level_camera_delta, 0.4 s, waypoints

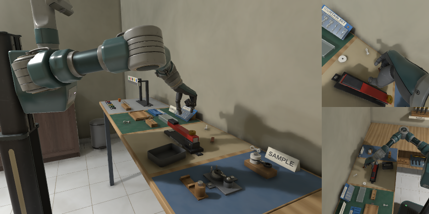R 113 235 875, 1 100 0, 92 -1 39, 26, tips 15 18 125, 15 75 125, 7 43 74, -10 40 66, -21 39 60. Camera 358, 0 24 97, 100 1 0

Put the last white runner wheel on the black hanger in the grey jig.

R483507595500499500499t500500500i500500500m500499499r500500500l500500500
